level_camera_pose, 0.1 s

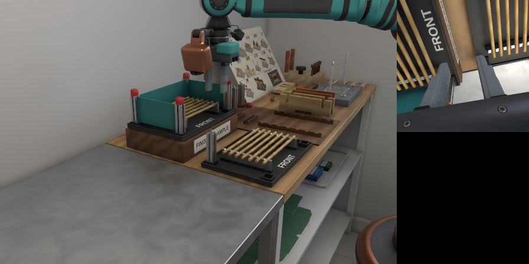R 45 250 976, -1 100 -1, 83 0 -56, 36. Base. Camera 439, 0 36 93, 100 1 0
R511562494499600499583500444036 B500500500

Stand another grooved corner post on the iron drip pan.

R514561512500600500583500444036
